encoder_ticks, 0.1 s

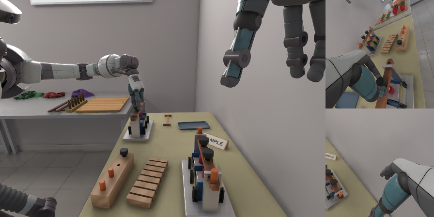R joints 23 110 19 91 106 -64 8, 679 -612 430, 0 0 -100, 100 0 0, 119, tips 21 -14 152, 30 130 154, 6 130 155. L joints 106 53 -71 114 99 -65 -23, 645 106 171, 1 0 -100, -19 98 0, 14, tips 26 -34 153, 23 -82 155, 9 -56 78. Torso joints 404. Base. Camera 446 -784 461, 35 88 -32, 93 -37 -2
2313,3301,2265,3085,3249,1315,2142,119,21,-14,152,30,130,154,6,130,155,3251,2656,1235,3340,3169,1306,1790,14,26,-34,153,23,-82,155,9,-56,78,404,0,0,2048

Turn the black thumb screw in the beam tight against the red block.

2312,3301,2265,3084,3249,1315,2142,119,21,-14,152,30,130,154,6,130,155,3251,2655,1236,3337,3173,1304,1782,1,26,-35,153,23,-81,154,9,-56,78,404,0,0,2048
